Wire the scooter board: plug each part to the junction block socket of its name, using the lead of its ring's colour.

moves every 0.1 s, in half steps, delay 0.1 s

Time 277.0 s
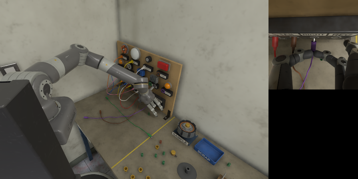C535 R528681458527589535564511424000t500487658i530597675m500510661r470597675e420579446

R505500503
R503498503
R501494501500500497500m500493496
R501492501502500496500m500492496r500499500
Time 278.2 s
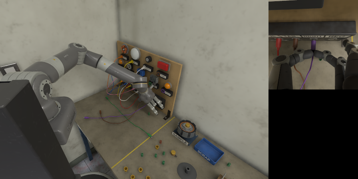C535 R528677458531587538564510424000t500487658i530595676m500511661r470595676e417577446

R513496512
R515496514
R513498512
R515498514
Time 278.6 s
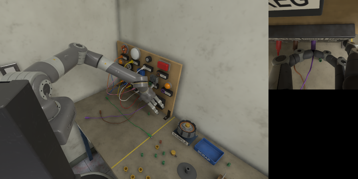C535 R529676459531587538564510424000t500487658i530595676m500511661r470595676e418577446

R517498517
R520498520
hold
hold
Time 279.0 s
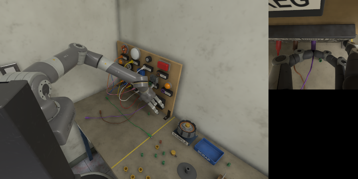C535 R529677459531587537564510424001t500487657i530595676m500511661r470595676e419577446

R513496512t500506497i500502499m500488493r500502499
R504496504t500502499i500513493m500495496r500514493
R489488491t500497500i500522487m500502499r500517491
R473482476500502500500t500495501i500521487m500505500r500521487
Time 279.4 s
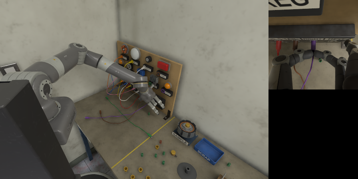C535 R529676459532587538564510424001t500487658i530602673m500511660r470602673e418577446

R456478459499512501500t500494500i500516489r500515489
R449478452497524500500t500496501i500511491r500512490
R457482458496530498500t500498500r500509493
R467486463494534500500t500501500m500499500
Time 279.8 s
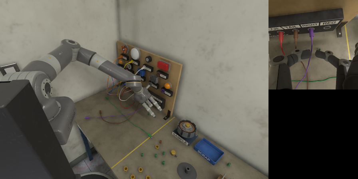C535 R519671449538587532552509415010t500482658i530623658m500516660r470622659e405571447

R474488464494536500500t500503499i500500501m500496498r500501499
R477490465494536500500t500501500i500501500m500499500r500501499
R479492465494534500500t500503499i500498502m500496498r500498502
R482492465496534501500t500505498i500493506m500493496r500493506
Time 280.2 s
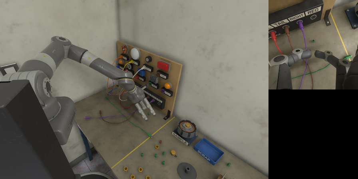C535 R515669441544588519530506405007t500484657i530625657m500514660r470624658e397568446

R488494462494536502500t500501500i500499500m500498500r500500501e479482497
R494498460493536501500t500499501i500505496m500502502r500502498e490482498
R498502459493536501500i500505496e504486499
R504504459494536502500i500503497
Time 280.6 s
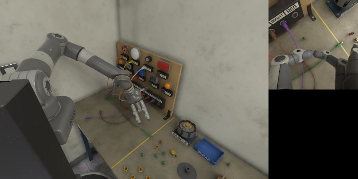C535 R512668432546589504503502400003t500485657i530620662m500511659r470623658e393564445

R509506462494534502500i500505496
R512510462494534502500
R514512461497536503500i500503497
R517512461497536503500i500501499
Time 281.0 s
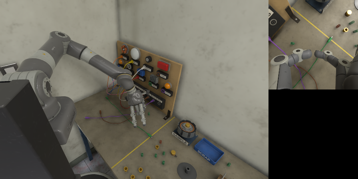C535 R515670422543590487473499404006t500484658i530624657m500513660r470624657e400562446

R516512464496536504500
R515516465496534504500
R515522468496534504500
R513528470496536504500
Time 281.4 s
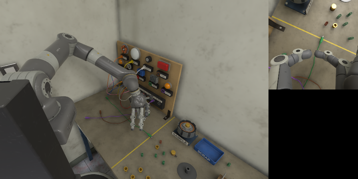C535 R518673415536590475451495413006t500484658i530625657m500513660r470624657e406564447

R512534474497536503500
R510542478498534504500
R507554483498528504500
R505564488500520503500
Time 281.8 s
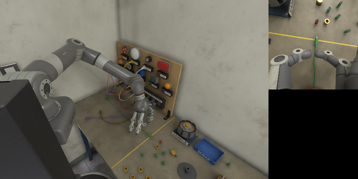C535 R520683409524590464429491431006t500484658i530625657m500513660r470624657e418574446

R503556495501510501500
R500538497500504500500
R500518500
R500506500
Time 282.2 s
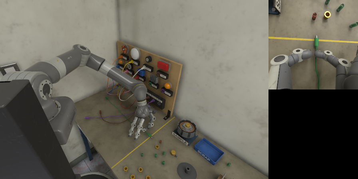C535 R521692408521590462425490434006t500484658i530625657m500513660r470624657e421579446

hold
hold
R498502494508500509500
R494504487517500517500
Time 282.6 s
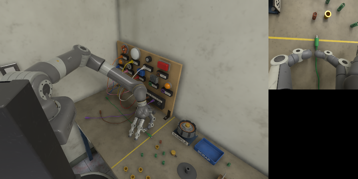C535 R520693408521591463425490434006t500484658i530625657m500513660r470624657e422580445

R495504483522500518500
R495506486519500518500e562464488
R496512493511500512500e539490492
R500520497504500504500
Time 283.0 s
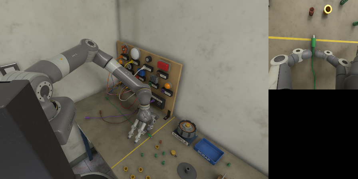C535 R519695405508597476427490433006t500484658i530625657m500513660r470624657e435572443

R503520497
R505514493
R508508491
R509504492
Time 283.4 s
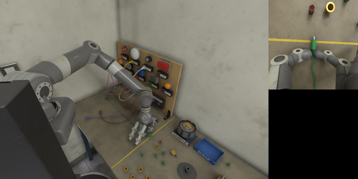C535 R520698404507597477427489433005t500485657i530625657m500513660r470624657e437574442

hold
hold
Rt500503501m500496500
Rt500504501m500495500
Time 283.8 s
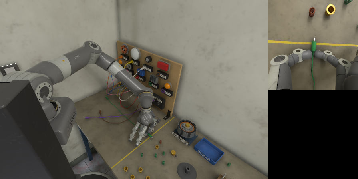C535 R521698403508597477427490433005t500485657i530625657m500513660r470624657e438574442

Rm500498500
Rt500499500m500497498
Rt500501499i500495504m500495496r500496504
Ri500493506m500494496r500493506
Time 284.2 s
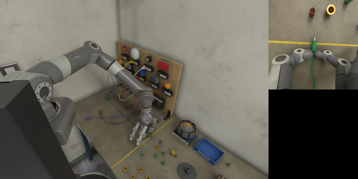C535 R521698403508597477427490433002t500487657i530624657m500512660r470624657e438574442

Rt500502499i500493506m500494497
Ri500493505
Ri500494504r500496503
R497498497t500503499i500494504m500495498r500495504
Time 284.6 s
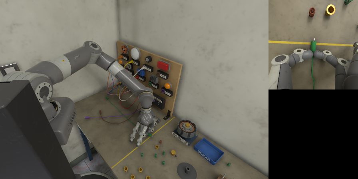C535 R521698403508597477427490433000t500487657i530615665m500510659r470617663e438574442

R495484491i500495504m500494498r500494504
R491464487t500504498i500495504m500493497r500494504
R483440481501500501500i500492505m500494497r500493504
R476422479501500504500t500503498i500492505m500496498r500492505
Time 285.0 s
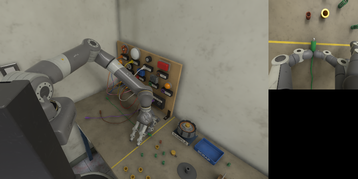C535 R519693401508597477427490433000t500487657i530610668m500510660r470611668e437571442

R474408477500500506500t500504498i500493504m500495497r500492505
R473402479499500508500i500493504m500494497r500492505
R471400480501498510500t500505497i500494503m500493496r500493504
R471398483501498513500t500506497i500494503m500492496
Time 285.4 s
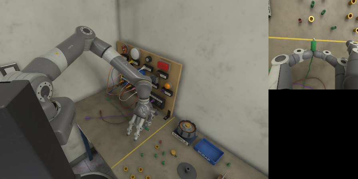C535 R513672396504598478428487432000t500487658i530601673m500510660r470602673e433555442

R472398487501496513500t500506496m500491495r500496502
R472400490502494514500t500507496i500496502m500490494e484432488
R472398493502492517500i500497501r500498501
R473398494502490517500m500489494r500498501
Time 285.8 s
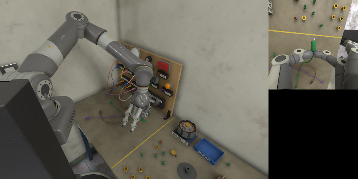C535 R507650393495598480432482429000t500487658i530596676m500510660r470598675e429538439

R473400494503490519500
R473398497506488519500
R475398498506488519500
R473398500506486519500e487436461
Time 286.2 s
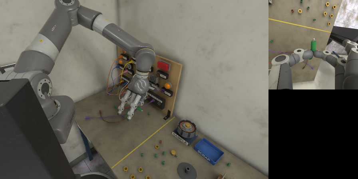C535 R500624393483597483442476422000t500487658i530594676m500510660r470596676e425518431

R473398500509486519500e487438458
R472398501510486518500
R472398501510486518500
R472400501512486519500
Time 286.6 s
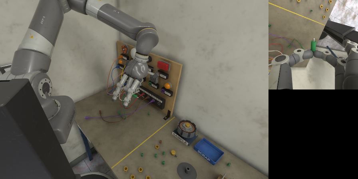C535 R493602393473596488454476415000t500487658i530594676m500510660r470596676e420503420

R470400502512486519500
R470398502512486516500e485444438
R467398502513488515500e483448435
R464400502513488515500
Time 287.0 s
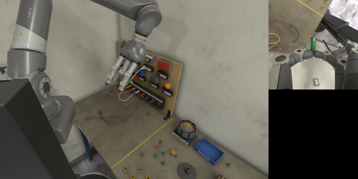C535 R487583393464593493464479409000t500487658i530594676m500510660r470596676e417493410

R464402502515488514500
R463402501515488514500
R459402502515488511500e475458418
R457408503515490508500e469468426
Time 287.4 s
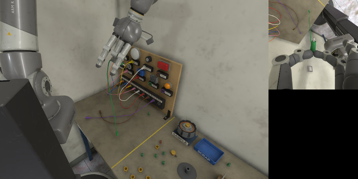C535 R477558394456590500475488404000t500487658i530594676m500510660r470596676e410480388

R454418503514490507500e466480450
R454428503511490506500e464490468
R450438510511492504500
R439454519513492502500t500508495m500490495
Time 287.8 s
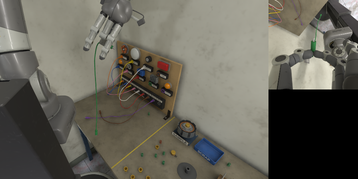C535 R467542395455589506482497402000t500487658i530594676m500510660r470596676e400478381

R434468521513492502500
R457484514507494502500
R487494506
Rt500507496m500491496r500499500
